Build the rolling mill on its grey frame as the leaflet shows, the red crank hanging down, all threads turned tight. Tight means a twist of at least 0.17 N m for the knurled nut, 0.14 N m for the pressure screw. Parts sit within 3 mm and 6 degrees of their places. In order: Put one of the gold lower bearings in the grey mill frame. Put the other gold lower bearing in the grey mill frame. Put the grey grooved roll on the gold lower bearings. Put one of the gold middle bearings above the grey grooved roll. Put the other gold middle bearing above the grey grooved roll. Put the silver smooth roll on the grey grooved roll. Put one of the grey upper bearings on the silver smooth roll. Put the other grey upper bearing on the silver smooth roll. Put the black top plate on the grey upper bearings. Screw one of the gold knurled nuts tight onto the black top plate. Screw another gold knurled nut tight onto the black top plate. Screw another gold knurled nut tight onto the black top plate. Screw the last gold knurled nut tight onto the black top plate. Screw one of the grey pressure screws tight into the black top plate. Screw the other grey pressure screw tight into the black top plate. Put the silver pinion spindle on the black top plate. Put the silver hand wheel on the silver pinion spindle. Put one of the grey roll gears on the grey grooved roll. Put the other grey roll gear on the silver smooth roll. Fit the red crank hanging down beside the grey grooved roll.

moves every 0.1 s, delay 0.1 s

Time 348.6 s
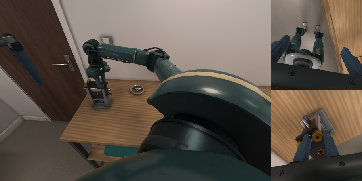C541 R446596374500600501457501410028e519550359 L434533286500600500558500581110e405491219 E446541

R500500500499545500500
R500500500499553500500
R500500501500554500500
R500500501500555500500
R500500501500554500500
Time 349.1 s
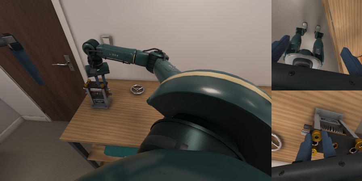C541 R446596374501600501402501482021e519551359 L434533286500600500558500581110e405491219 E446541

R500500501500554501500
R500500501501554501500
R500500501500554500500
R500500501500554500500
R500500501501554501500
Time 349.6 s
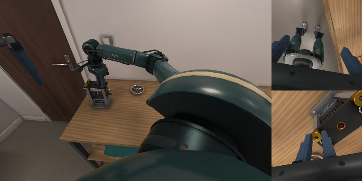C541 R446596374501600501433500574021e518553359 L434533286500600500558500581110e405491219 E446541

R500500501501554501500
R500500502500554500500
R500500502500554500500
R500500502501554501500
R500500502501554501500
